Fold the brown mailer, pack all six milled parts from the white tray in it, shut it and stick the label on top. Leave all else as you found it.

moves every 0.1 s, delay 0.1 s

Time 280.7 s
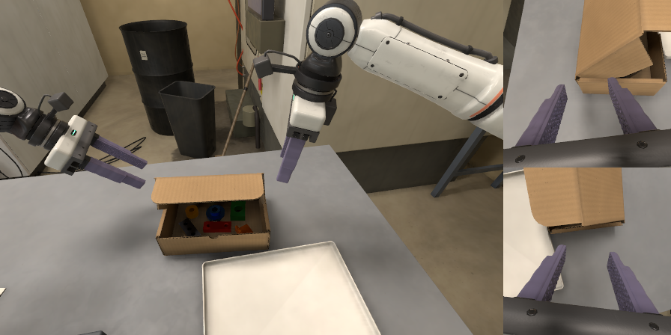C540 R516581345489599513513489599060e590538304 L435597358565573520532498405060e392555269 E490540

R448484498504485489500 L497497518477463493500
R445489498 L500499518477463493500
R451493497 L502500519478463492500
R462494498 L507501521479464490500
R479496499 L516506524481465490500
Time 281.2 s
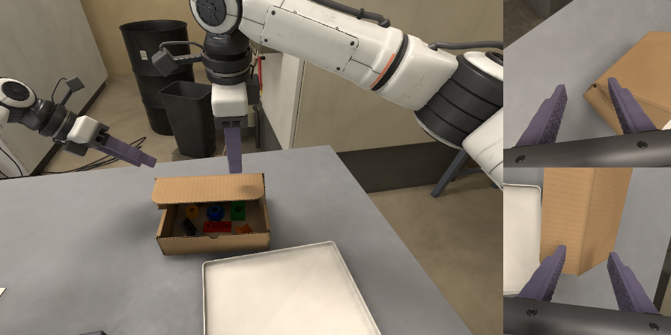C540 R490574344500599516492484598060e560529309 L434597368558576531579458456060e394551272 E490540

R493499500501500501500 L528511526483468491500e520498514
L541517526490480494500e529501518
L549521523e538505520
L545521518
L535517514500499500500
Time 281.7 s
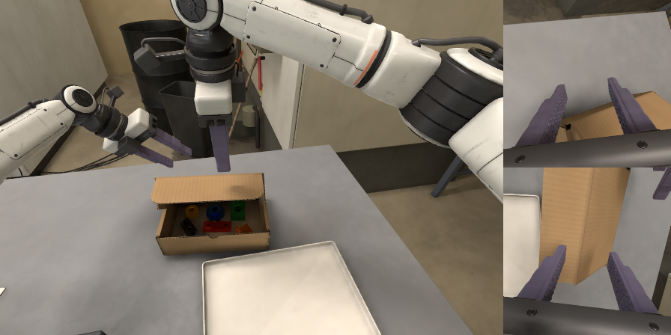C540 R486574343499599517492483598060e555528309 L454605380554576536582443496060e408552280 E490540

L519509507
L506503502
R499500500
L500500500
R500502498500500500530 L501501500500501500470
